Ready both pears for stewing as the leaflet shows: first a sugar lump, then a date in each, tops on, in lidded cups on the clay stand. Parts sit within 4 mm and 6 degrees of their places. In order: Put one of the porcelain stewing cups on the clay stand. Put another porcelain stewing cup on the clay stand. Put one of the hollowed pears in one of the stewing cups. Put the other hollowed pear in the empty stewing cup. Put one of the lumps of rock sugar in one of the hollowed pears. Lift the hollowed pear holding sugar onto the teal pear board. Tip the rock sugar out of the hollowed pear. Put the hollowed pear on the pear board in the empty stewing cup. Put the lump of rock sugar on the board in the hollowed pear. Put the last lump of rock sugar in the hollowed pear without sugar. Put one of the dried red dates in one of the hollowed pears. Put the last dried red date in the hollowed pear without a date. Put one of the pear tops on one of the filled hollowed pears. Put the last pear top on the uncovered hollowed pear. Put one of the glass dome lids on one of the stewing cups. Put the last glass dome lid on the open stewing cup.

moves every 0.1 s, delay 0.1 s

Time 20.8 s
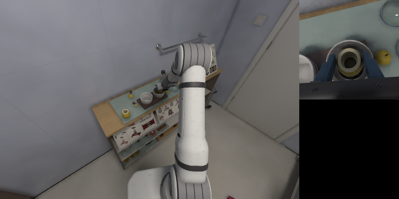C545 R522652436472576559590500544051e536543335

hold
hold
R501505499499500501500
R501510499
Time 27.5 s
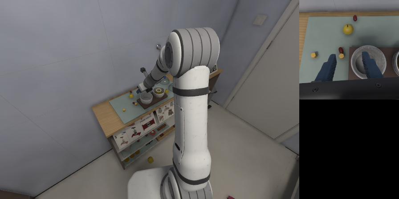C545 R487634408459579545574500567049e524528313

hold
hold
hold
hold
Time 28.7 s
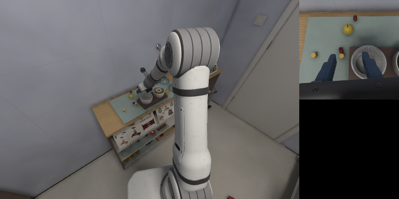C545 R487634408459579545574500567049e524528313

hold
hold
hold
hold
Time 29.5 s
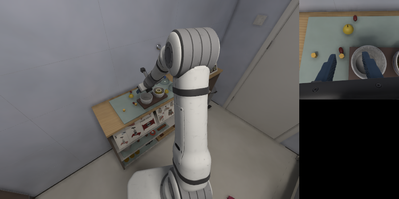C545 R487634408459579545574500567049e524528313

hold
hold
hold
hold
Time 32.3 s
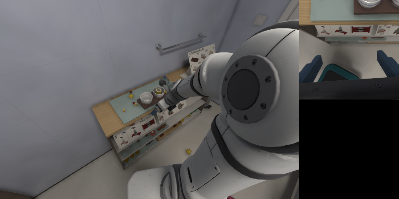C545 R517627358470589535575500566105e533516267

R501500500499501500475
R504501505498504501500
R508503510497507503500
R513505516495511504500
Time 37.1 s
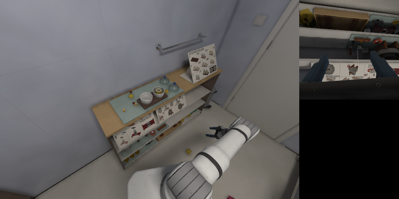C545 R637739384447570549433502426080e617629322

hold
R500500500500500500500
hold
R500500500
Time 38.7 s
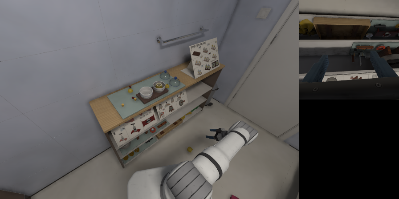C545 R637742383447569549432500427080e617632321

R500525500e500525500
R500521500e500521500
R500520500e500520500
R501519500e500519500
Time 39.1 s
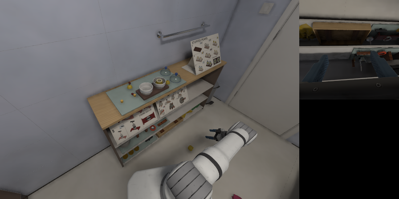C545 R637742383447569549432500427080e616631321

R500520500e500520500
R500520500e500519500
R500521500e500521500
R500522500e500522500
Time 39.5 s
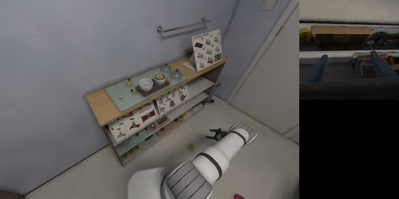C545 R637742383447569549432500427080e616632321

R500523500e500523500
R500523500e500523500
R500521500e500521500
R500520500e500520500
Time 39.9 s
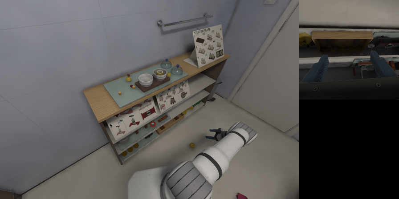C545 R637742383447569549432500427080e616631321

R500521500e500521500
R500522500e500521500
R500522500e500522500
R500522500e500522500
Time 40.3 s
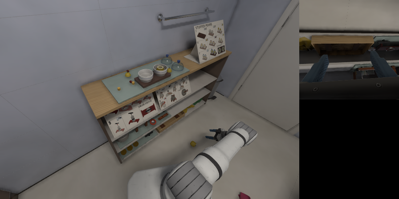C545 R637742383447569549432500427080e616631321

R500523500e500523500
R500523500e500523500
R500522500e500523500
R500520500e500520500
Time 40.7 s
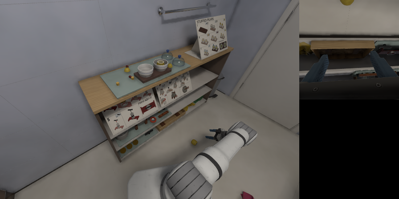C545 R637742383447569549432500427080e616632321

R500520500e500520500
R500520500e500519500
R500521500e500521500
R500521500e500521500
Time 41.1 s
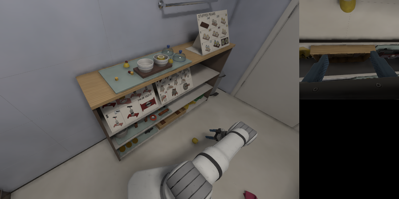C545 R637742383447569549432500427080e616632321

R500521500e500521500
R500521500e500521500
R500522500e500522500
R500522500e500522500
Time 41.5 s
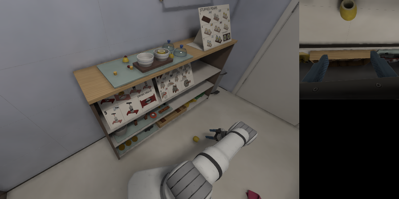C545 R637742383447569549432500427080e616632321

R500522500e500523500
R500520500e500520500
R500519500e500519500
R500517500e500517500
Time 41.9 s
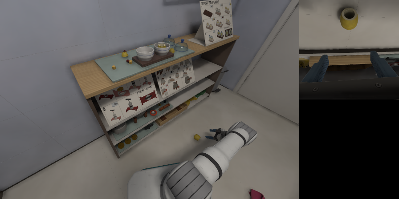C545 R637742383447569549432500427080e616632321

R500515500e500515500
R500512500e501511501
R500508500
R500505500e500505500
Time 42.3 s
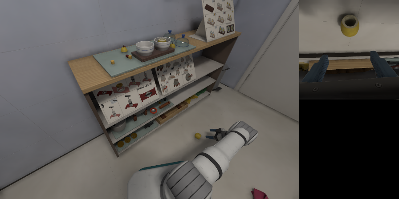C545 R637741383447569549432500427080e617630321

hold
hold
hold
R500501500
R500507500e500507500
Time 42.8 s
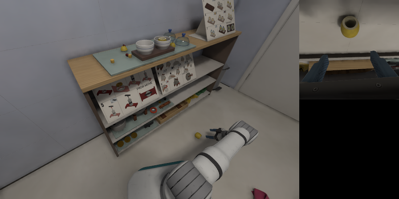C545 R637741383447569549432500427080e617630321

R500515500e500515500
R500522500e500522500
R500524500e500525500
R500526500e500525500
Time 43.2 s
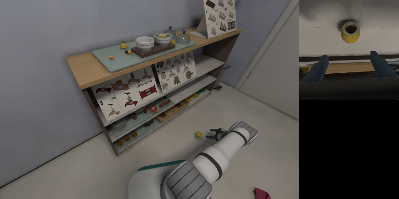C545 R638741383447569549432500427080e617632321

R500521500e500521500
R500513500e501513500
hold
R500501500
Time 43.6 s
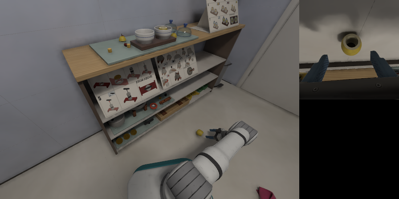C545 R637741383447569549432500427080e617630321

hold
hold
hold
R496507500499502500500
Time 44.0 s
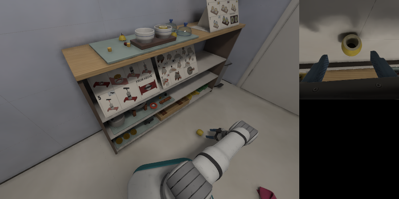C545 R637741383447569549432500427080e617630321

R492513500499503499500
R488519502499505498500
R486521506498506498500
R486521509
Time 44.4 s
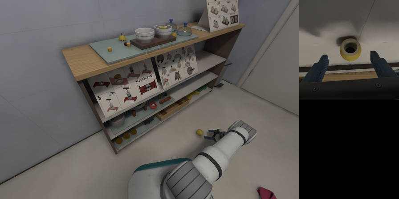C545 R634745383451571551428500430080e616631322

R489518510
R492514509
R494509507
R497504503500501500500
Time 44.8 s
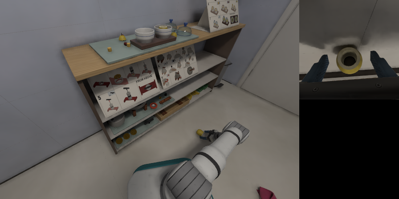C545 R629753387452572551427500432080e612637325

R499502501
R500500500
R500500500500500500469
hold
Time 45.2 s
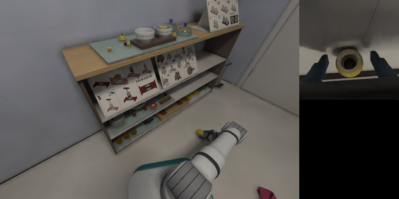C545 R628755388453572551426500433080e612638326

hold
hold
hold
hold
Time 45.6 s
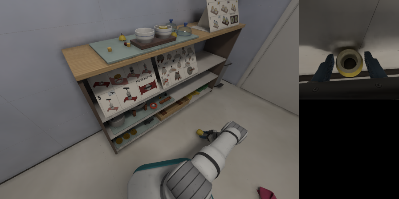C545 R629755388453572551426500433052e612638326

hold
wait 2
R500498500
R500495500e500494500
R500491500e500491500
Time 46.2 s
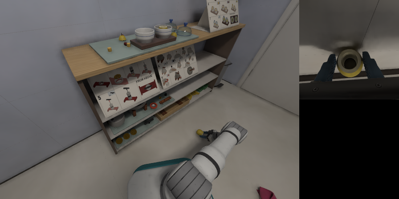C545 R628754388453572551426500433050e612637326

R500488500e500489500
R500486500e500486500
R500483500e500483500
R500479500e500479500
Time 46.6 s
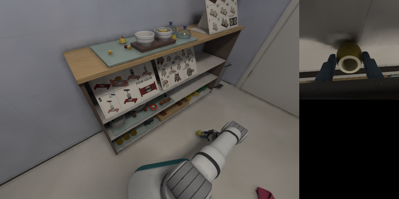C545 R629754388453572551426500433049e612636326

R500477500e500476500
R500477500e501477500
R500479500e500478500
R500480500e500480500
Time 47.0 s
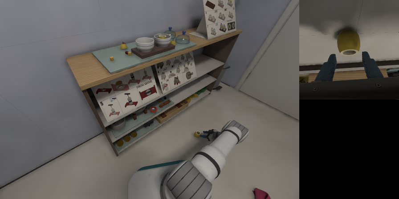C545 R629753388453572551426500433049e612634326

R500481500e500481500
R500482500e500482500
R500483500e500483500
R500484500e500485500
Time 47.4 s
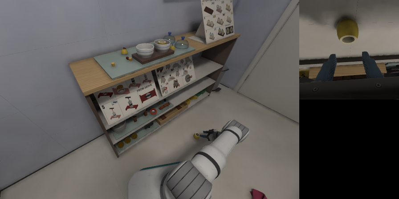C545 R628752388453572551426500433049e612634326

R500484500e500485499
R500481500e500481500
R500481500e500481500
R500481500e500481500
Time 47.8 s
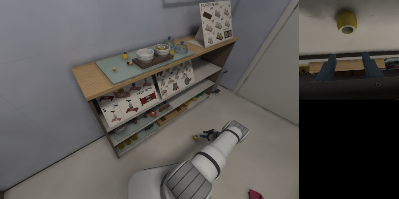C545 R629752388453572551426500433049e612634326

R500482500e500483500
R500481500e500482500
R500480500e500480500
R500481500e500481500
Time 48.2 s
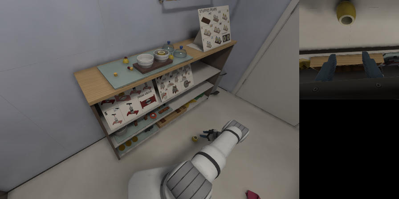C545 R628753388453572551426500433049e612636326

R500481500e500481500
R500481500e500481500
R500481500e500482500
R500482500e500482500
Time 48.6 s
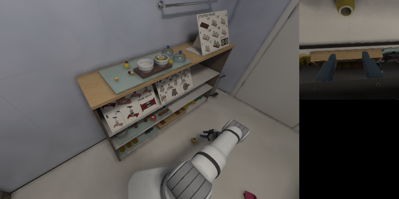C545 R629752388453572551426500433049e612634326

R500483500e500483500
R500484500e500484500
R500484500e500484500
R500484500e500484500
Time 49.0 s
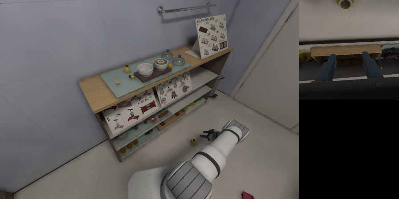C545 R628752388453572551426500433049e612635326

R500484500e500484500
R500484500e500484500
R500486500e499486500
R500484500e500485500
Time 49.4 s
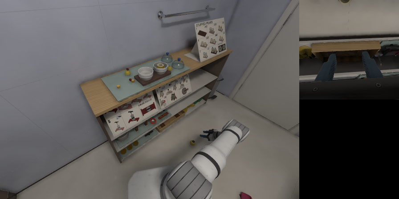C545 R629752388453572551426500433049e612634326

R500484500e500485499
R500481500e500481500
R500482500e500482500
R500482500e500482500
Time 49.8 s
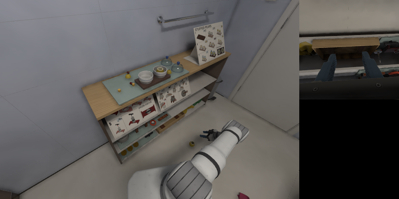C545 R628752388453572551426500433049e612634326

R500483500e500483500
R500483500e500483500
R500483500e500483500
R500483500e500483500
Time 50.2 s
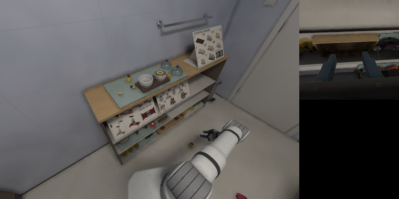C545 R628752388453572551426500433049e612634326

R500483500e500484500
R500483500e500484499
R500482500e499481499
R500480500e500480500
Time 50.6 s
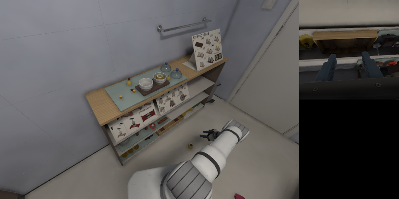C545 R629753388453572551426500433049e612636326

R500480500e500480500
R500480500e500481500
R500481500e499480499
R500482500e499482500
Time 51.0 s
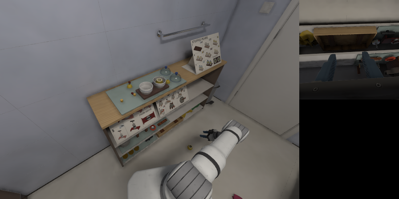C545 R628753388453572551426500433049e612636326

R500485500e499485499
R500488500e499488499
R500491499e499491499
R500494500
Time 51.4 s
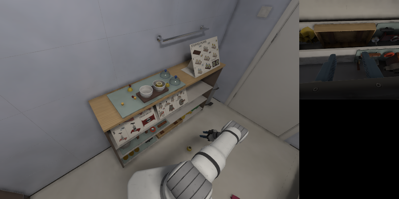C545 R629754388453572551426500433049e612637326

hold
hold
hold
hold
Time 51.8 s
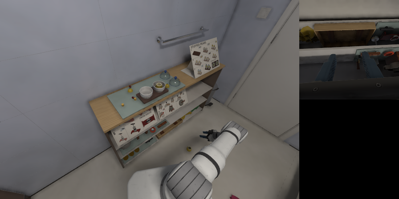C545 R629754388453572551426500433049e612638326

hold
R500500500
R500503500e500503500
R500509499e500508500
R500514499e500513500
R500517500e500517500
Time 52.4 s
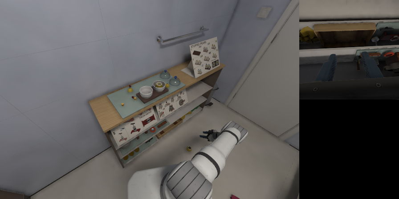C545 R629755388453572551426500433049e612639326

R500521501e500521500
R500525500e499526500
R500526500e499526499
R500524500e500524500
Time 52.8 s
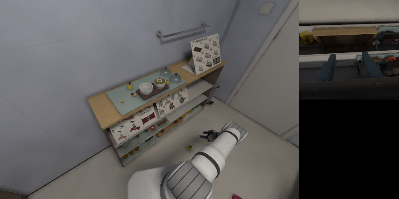C545 R629755388453572551426500433049e612639326

R500523500e500523500
R500522500e500522500
R500522500e500521500
R500522500e500521500
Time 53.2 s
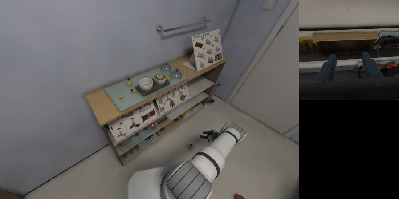C545 R629756388453572551426500433049e612640326

R500522500e500521500
R500523500e500523500
R500523500e500523500
R500523500e500523500
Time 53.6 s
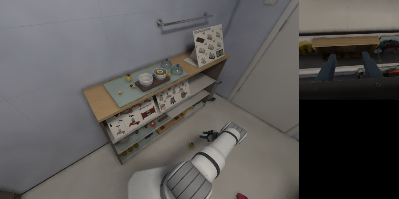C545 R629756388453572551426500433049e612641326

R500522500e500521500
R500521500e500521500
R500520500e500520500
R500520500e500520500
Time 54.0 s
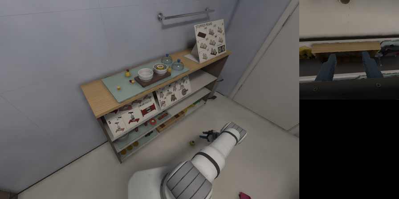C545 R629756388453572551426500433049e612641326

R500521500e500521500
R500521500e500521500
R500521500e500521500
R500521500e500521500
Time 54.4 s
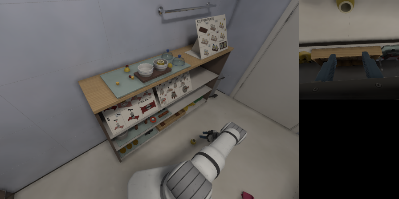C545 R629756388453572551426500433049e611640326

R500521500e500521500
R500519500e501518500
R500514500e502512501
R500509500
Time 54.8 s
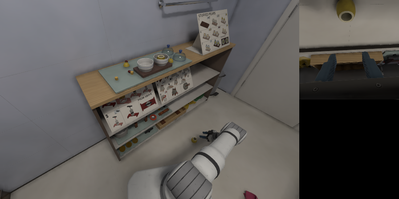C545 R629755388453572551426500433049e612639326

R500504500
hold
hold
hold
